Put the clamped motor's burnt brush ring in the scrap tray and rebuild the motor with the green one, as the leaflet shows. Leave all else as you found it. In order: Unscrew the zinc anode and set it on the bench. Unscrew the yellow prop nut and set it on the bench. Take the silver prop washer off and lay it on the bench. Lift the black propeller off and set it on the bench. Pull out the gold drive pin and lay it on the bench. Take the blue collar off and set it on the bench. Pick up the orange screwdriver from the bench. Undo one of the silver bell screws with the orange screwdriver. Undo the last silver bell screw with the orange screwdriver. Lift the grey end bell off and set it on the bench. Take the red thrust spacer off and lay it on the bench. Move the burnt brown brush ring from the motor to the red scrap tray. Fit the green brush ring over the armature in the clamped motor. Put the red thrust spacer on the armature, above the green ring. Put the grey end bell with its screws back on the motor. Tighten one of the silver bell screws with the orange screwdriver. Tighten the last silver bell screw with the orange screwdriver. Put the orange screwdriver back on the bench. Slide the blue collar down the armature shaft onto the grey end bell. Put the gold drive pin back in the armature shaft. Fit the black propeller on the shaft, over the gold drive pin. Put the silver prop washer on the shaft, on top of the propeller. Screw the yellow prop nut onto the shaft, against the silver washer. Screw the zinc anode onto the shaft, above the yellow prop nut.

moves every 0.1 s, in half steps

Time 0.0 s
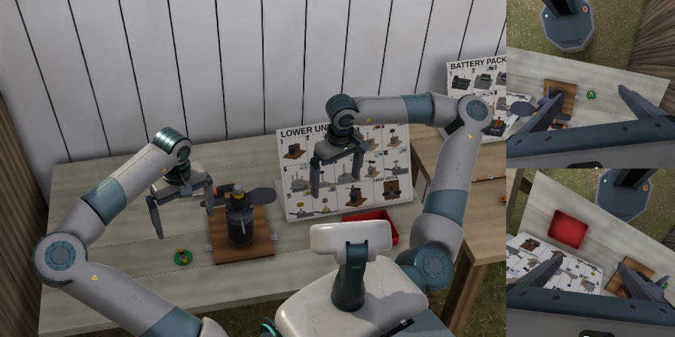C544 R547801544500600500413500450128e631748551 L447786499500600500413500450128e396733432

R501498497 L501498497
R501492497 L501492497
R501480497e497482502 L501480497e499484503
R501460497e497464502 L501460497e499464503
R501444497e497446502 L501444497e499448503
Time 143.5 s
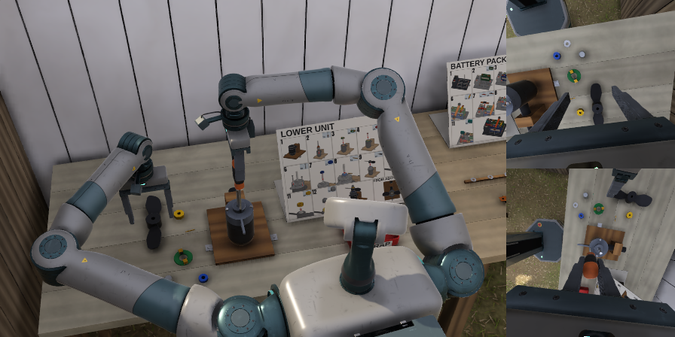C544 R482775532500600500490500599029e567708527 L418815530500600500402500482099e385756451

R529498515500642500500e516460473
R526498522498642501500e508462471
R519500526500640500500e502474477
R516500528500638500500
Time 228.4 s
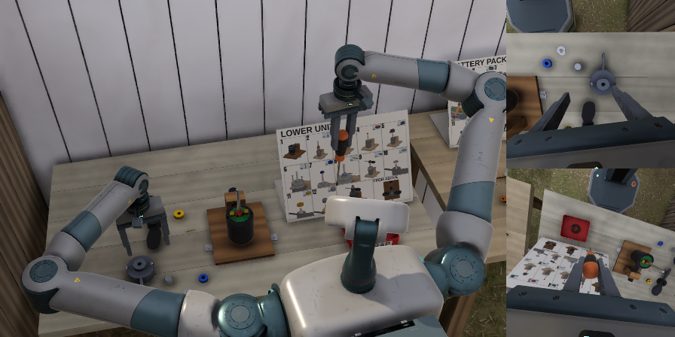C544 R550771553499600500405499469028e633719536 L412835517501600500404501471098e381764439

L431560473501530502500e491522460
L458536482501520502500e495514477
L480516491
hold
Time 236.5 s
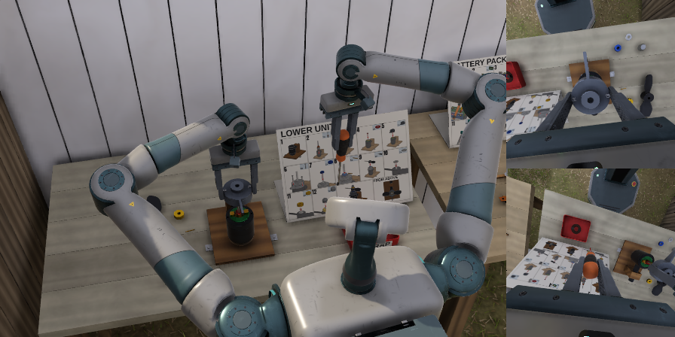C544 R551771553499600500405499469028e633720535 L479804541500600500402500480082e412743488

L499540498
L500566496
L501574497
L501574497
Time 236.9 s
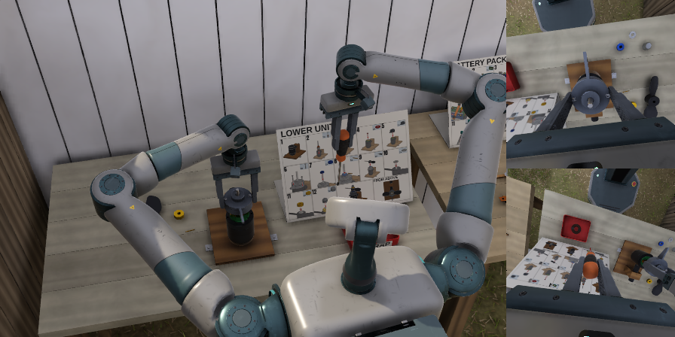C544 R551771553499600500405499469028e633720535 L479815541500600500402500480082e411748489

L501564497
L501540497
hold
L501502497
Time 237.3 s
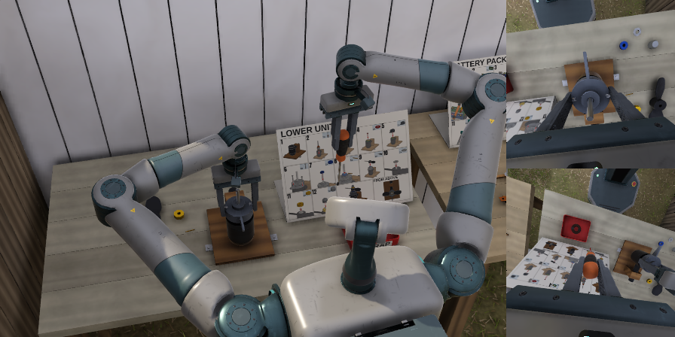C544 R551771553499600500405499469028e633720535 L479822541500600500402500480082e411753489

hold
hold
L499504498
L499510498
L499516498
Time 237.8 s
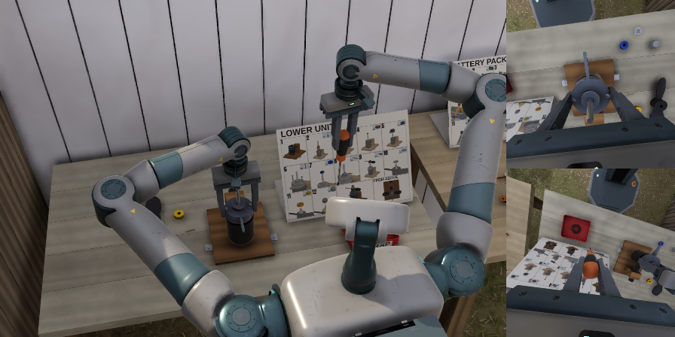C544 R551771553499600500405499469028e633720535 L479823541500600500402500480082e410754489

L501514497
L501510497
hold
hold
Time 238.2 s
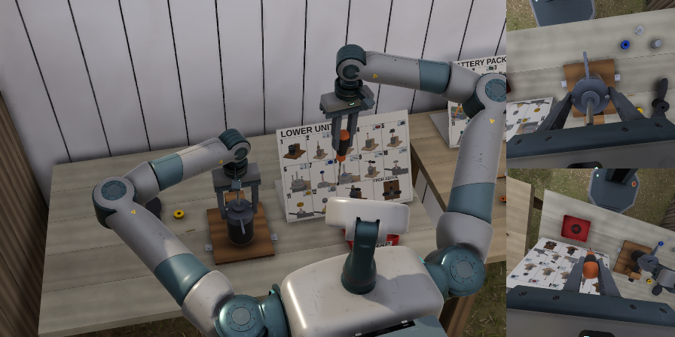C544 R551771553499600500405499469028e633720535 L479825541500600500402500480082e410755490

L501502497500500500516
hold
hold
hold
L501492497
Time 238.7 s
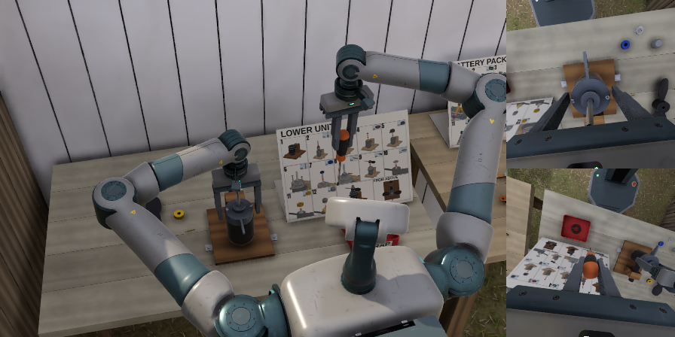C544 R551771553499600500405499469028e633720535 L479825541501600500402501480098e410755490

L501474497
L501450497e507468500
L499430498
L501416497
